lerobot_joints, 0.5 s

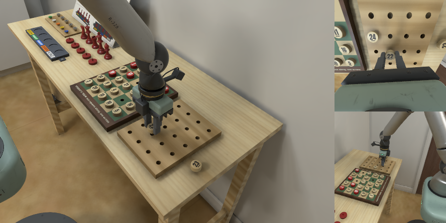R joints 20 30 -1 116 1 34 -26, 466 -160 52, 0 0 -100, 9 -100 0, 27. Torso joints 491. Camera 159 -577 588, 48 56 -68, 78 -63 4
{"j1.pos": 19.8, "j2.pos": 29.9, "j3.pos": -1.0, "j4.pos": 116.0, "j5.pos": 0.7, "j6.pos": 34.1, "j7.pos": -26.3, "grip.pos": 25, "t1.pos": 491.1}

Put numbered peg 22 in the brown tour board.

{"j1.pos": 13.4, "j2.pos": 28.8, "j3.pos": -0.7, "j4.pos": 111.4, "j5.pos": 0.4, "j6.pos": 39.8, "j7.pos": -19.4, "grip.pos": 0, "t1.pos": 491.1}
